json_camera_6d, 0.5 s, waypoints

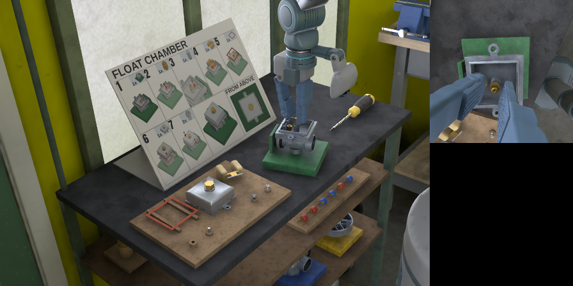R 197 -60 1270, 7 85 52, 74 30 -60, 21. Base. Camera 745, -7 -85 -52
{"arm": {"position": [0.197, -0.060, 1.270], "rotation": [0.666, -0.423, 0.614, 0.743, 0.304, -0.597], "gripper": 0.021}, "base": [0.000, 0.000, 0.000]}

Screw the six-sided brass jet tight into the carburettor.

{"arm": {"position": [0.198, -0.064, 1.276], "rotation": [-0.114, -0.507, 0.854, 0.991, -0.121, 0.060], "gripper": 0.021}, "base": [0.000, 0.000, 0.000]}
